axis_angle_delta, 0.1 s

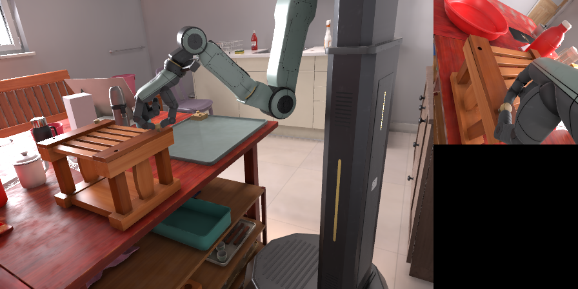R 283 434 215, 2 1 -100, 56 83 2, 4, tips 22 39 128, 25 71 130, 8 54 75, -14 52 67. Base. Camera -409 901 469, 66 -66 -36, -73 -68 -9

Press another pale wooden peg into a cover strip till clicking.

position: 0.0 0.0 -0.2; rotation: -0.98 0.20 -0.06 0.2; gripper: 0.0; thumb: 0.0 0.4 -0.1; index: 0.1 -0.6 -0.2; middle: 0.0 0.0 0.1; ring: 0.0 0.0 0.0
